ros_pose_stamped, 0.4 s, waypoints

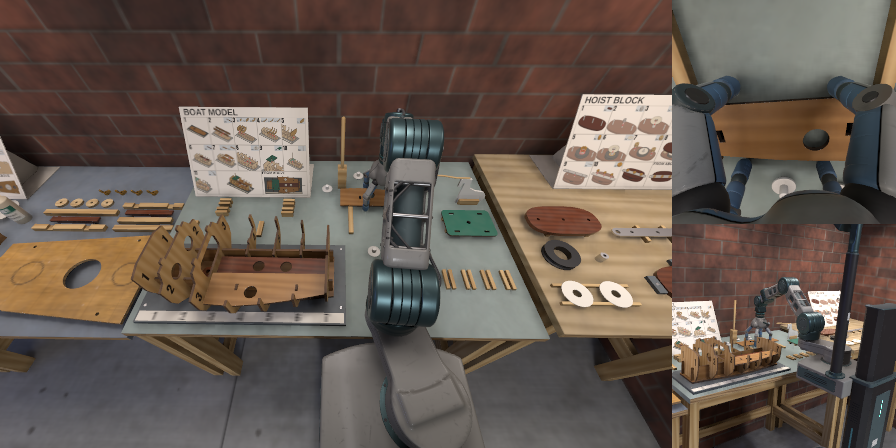R 684 2 -19, 0 0 -100, 76 65 0, 135, tips 0 -77 158, 77 0 158, 0 77 158, -77 0 158. Base. Head 0 52. Camera 16 163 665, 62 0 -78, 0 -100 0
pose: {position: {x: 0.6844, y: 0.0016, z: -0.0189}, orientation: {x: 0.420, y: 0.908, z: 0.000, w: 0.001}}
gripper: {position: 0.1347}
thumb: {thumb_x: 0.0000, thumb_y: -0.0769, thumb_z: 0.1575}
index: {index_x: 0.0766, index_y: 0.0000, index_z: 0.1578}
middle: {middle_x: 0.0000, middle_y: 0.0768, middle_z: 0.1577}
ring: {ring_x: -0.0766, ring_y: 0.0000, ring_z: 0.1576}
base: {forward: 0.0000, left: 0.0000, turn_left: 0.000}
head: {pan: 0.001, tilt: 0.899}

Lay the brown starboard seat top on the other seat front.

pose: {position: {x: 0.6843, y: 0.0016, z: -0.0188}, orientation: {x: 0.420, y: 0.908, z: 0.000, w: 0.001}}
gripper: {position: 0.1218}
thumb: {thumb_x: 0.0000, thumb_y: -0.0684, thumb_z: 0.1575}
index: {index_x: 0.0706, index_y: 0.0000, index_z: 0.1577}
middle: {middle_x: 0.0000, middle_y: 0.0705, middle_z: 0.1577}
ring: {ring_x: -0.0686, ring_y: 0.0000, ring_z: 0.1576}
